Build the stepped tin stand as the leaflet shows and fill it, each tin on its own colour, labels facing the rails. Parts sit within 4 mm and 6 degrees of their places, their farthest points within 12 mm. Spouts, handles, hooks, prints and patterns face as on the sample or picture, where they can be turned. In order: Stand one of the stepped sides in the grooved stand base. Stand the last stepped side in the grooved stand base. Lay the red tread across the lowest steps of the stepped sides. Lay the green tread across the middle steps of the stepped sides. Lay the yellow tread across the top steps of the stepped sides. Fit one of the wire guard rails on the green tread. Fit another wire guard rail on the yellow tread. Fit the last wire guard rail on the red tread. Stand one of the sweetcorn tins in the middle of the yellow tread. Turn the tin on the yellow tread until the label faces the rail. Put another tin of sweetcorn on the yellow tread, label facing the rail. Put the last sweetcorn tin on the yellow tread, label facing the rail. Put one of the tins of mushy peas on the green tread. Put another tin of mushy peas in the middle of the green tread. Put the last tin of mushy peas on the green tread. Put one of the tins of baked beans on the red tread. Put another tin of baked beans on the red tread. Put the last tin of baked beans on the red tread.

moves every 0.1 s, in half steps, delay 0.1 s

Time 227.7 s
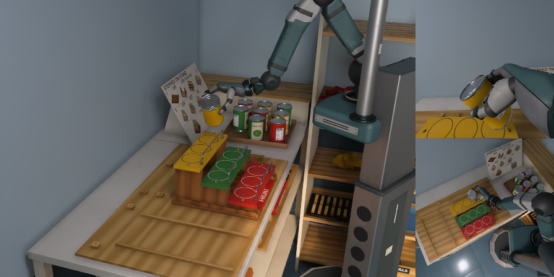C524 R503663685437557448426475562066t513506624i521587625m504587625e596564698

R488494478469504511500
R485496479470502509500
R485498479472502510500
R487504479473502508500
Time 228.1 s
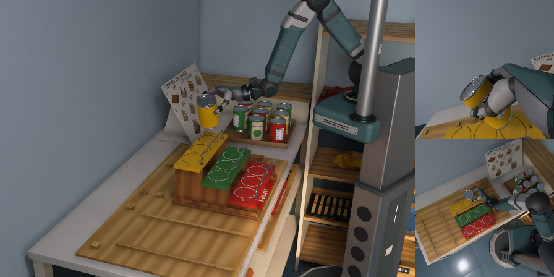C524 R499661680432540439429484569066t513506624i521587625m504587625e591568696

R487508479473500508500
R487512479473500508500
R489520480474500506500t505534496i499479498m501486498
R491534485481500505500
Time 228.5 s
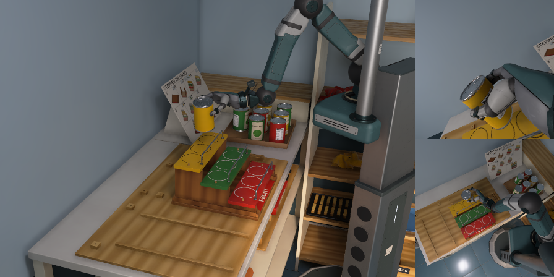C524 R496663675429523433430494571066t513506624i521587625m504587625e584575694

R495542491487500505500
R499530497492500503500
hold
hold
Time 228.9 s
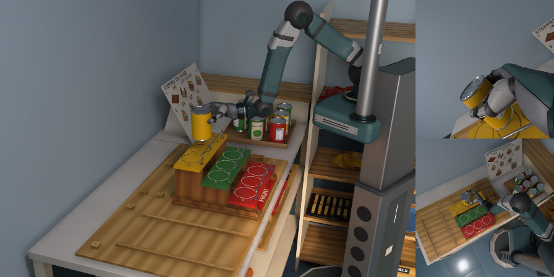C524 R495670674429515431430498572066t513506625i521586625m504587625e578581693

hold
R500502500496500500500
R498506499493500501500
R500520500495500502500t506534495m501487498
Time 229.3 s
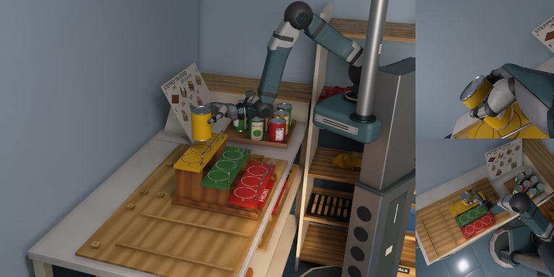C524 R495670674429513431430499572066t513506625i521586625m504587625e578582692

R502534501497500503500
R502544501497500501500
R500540500
R502530501
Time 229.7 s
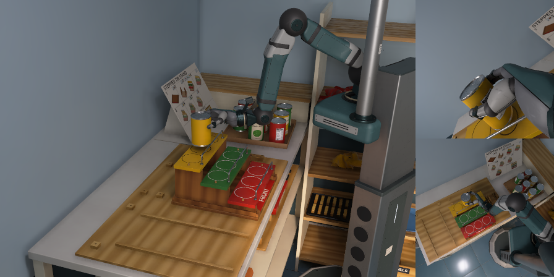C524 R495678674429511431430500572066t515506625i521587625m504587625e572590692

R502518501
hold
hold
hold
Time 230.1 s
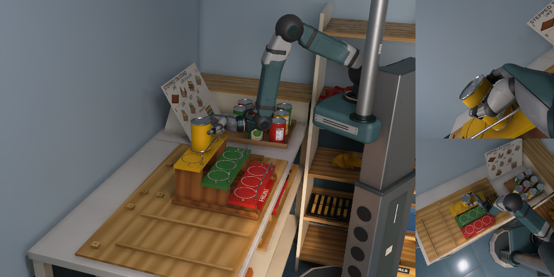C524 R495681674429511431430500572066t516506625i521587625m505587625e571592692

R500500500t501517499i499489499m500493499
Rt499500500i500500501m500499500
Rt500498500i500502500m500502500
R500498500t501497500i500504500m500505500
Rt501492500i500511500m500512500
